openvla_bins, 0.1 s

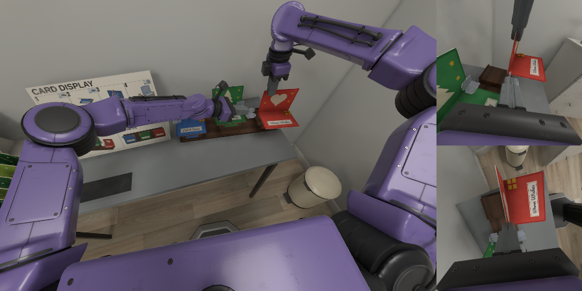R 203 -207 559, 10 54 83, 11 83 -55, 0. L 111 -144 603, 90 -4 44, 30 79 -53, 0. Base. Camera 575, 0 -56 -83

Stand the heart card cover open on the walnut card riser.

128 128 128 128 128 128 2 129 128 129 128 128 128 1 128 128 128
